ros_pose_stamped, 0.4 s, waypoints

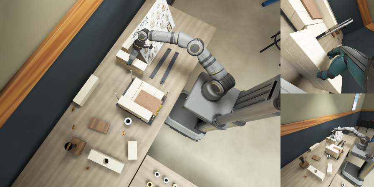R 633 82 126, 22 0 -98, 1 100 0, 54, tips 12 7 104, 18 73 105, 3 73 105. Base. Camera 302 531 1243, 14 -23 -96, -86 -51 0
pose: {position: {x: 0.6326, y: 0.0818, z: 0.1264}, orientation: {x: 0.003, y: 0.994, z: 0.000, w: 0.111}}
gripper: {position: 0.0541}
thumb: {thumb_x: 0.0122, thumb_y: 0.0066, thumb_z: 0.1043}
index: {index_x: 0.0179, index_y: 0.0733, index_z: 0.1052}
middle: {middle_x: 0.0034, middle_y: 0.0734, middle_z: 0.1051}
base: {forward: 0.0000, left: 0.0000, turn_left: 0.000}

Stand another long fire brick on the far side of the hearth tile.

pose: {position: {x: 0.6325, y: 0.0813, z: 0.1255}, orientation: {x: 0.003, y: 0.994, z: 0.000, w: 0.111}}
gripper: {position: 0.0364}
thumb: {thumb_x: 0.0152, thumb_y: 0.0397, thumb_z: 0.0973}
index: {index_x: 0.0169, index_y: 0.0534, index_z: 0.1032}
middle: {middle_x: 0.0032, middle_y: 0.0630, middle_z: 0.1041}
